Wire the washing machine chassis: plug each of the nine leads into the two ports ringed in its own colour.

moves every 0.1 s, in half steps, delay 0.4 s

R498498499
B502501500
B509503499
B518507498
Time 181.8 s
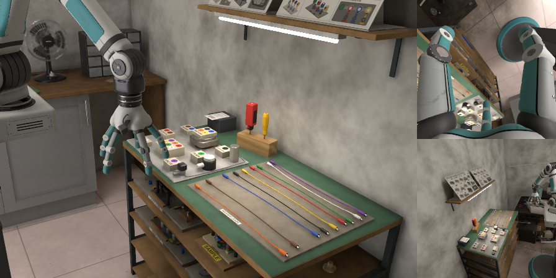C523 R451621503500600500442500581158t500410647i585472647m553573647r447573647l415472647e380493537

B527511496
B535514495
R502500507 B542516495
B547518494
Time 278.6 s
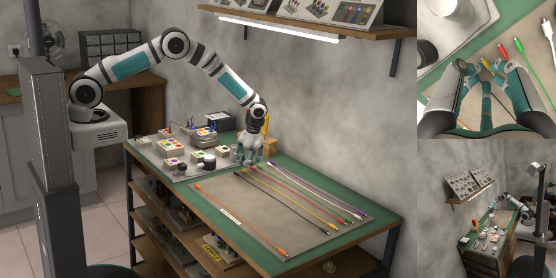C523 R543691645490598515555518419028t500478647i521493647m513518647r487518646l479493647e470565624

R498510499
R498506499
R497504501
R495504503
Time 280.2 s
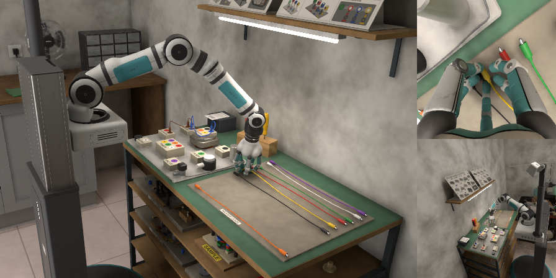C523 R543699647490598516554518418028t500479647i521493647m513518647r487518646l479493647e472571625

R496496501t500499501i495502500m497496500r503496500l506502500
Ri495502500m500499500r499500500l506502500
R498494499i495502499l506502499
R498492499i495502500l501500499
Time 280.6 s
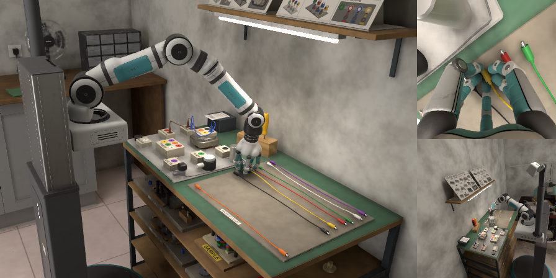C523 R542699648490598515555518418023t500478646i517494647m510514647r489516647l484495647e472571625

R500490500t500507497i491503495m493491495r506492496l511503494
R498486499t500521488i473508480m482476480r518476482l529509478
R498482499t500531478i461512460m474465462r525466464l542513459
R498478499t500528478i458514453m473466456r527466458l544516451
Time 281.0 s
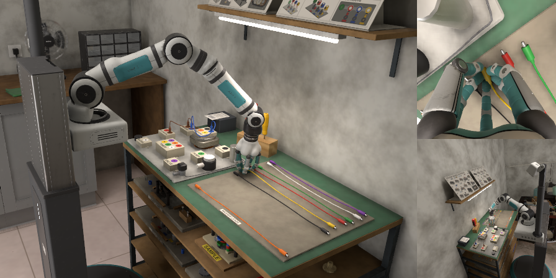C523 R542699648490598515555518418023t500477647i512496647m511514647r489515647l488496648e472570625

R498474499t500519486i459515453m473468458r526469460l544516450
R498464499t500517487i460515454
R498458499i460515456l543514453
R498472499
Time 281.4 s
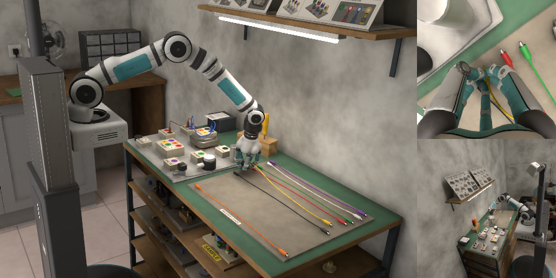C523 R542696648490598515555518418005t500491640i509496646m508507644r491508644l490496647e471568625

Rt500517488m473469458l543515452
hold
R499498497
Rt500516488i460515455r527470460l543515451
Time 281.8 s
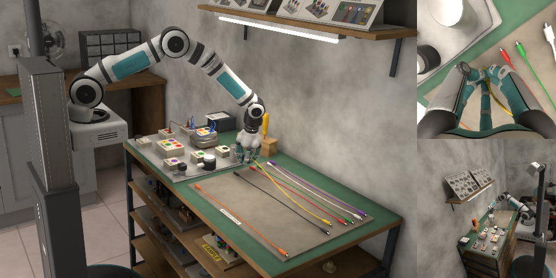C523 R542690648490598515554518418005t500492640i509496646m508507644r491508644l490496646e469564625

hold
hold
hold
R497460501498500499500t500515489i460516455m472469457r527470459l544515450
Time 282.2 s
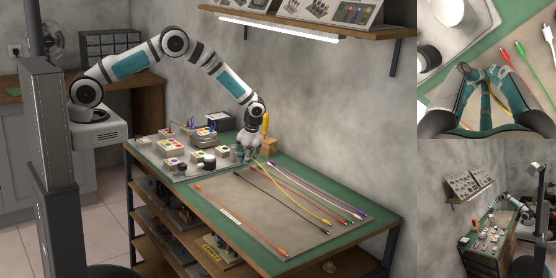C523 R542689648490598515555518418005t500492640i509496646m508507644r491508644l490496646e469564625

R496418505495498496500
R488388517490498493500
R475384534487496489500
R458398560483496488500t500514490i460516454m472470458r528470458
R442422582481496488500
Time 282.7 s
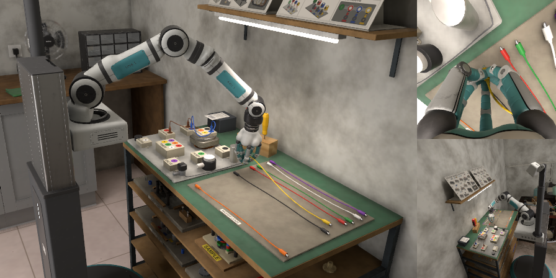C523 R542686648490598515554518418005t500492640i509496646m508507644r491509644l490497646e468562625

R433452598479496487500
R428476607479494487500
R426492609479494487500t500513492m471470458
R426496609478494484500
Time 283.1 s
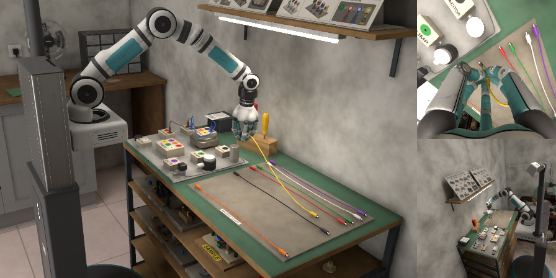C523 R537663655497600506557506418005t500492640i509496646m508507644r492509644l490497646e455546629

R426498609478494484500
R423502610479496487500i460516453r528470457l544514449
R424506608480496490500
R429514603483496488500
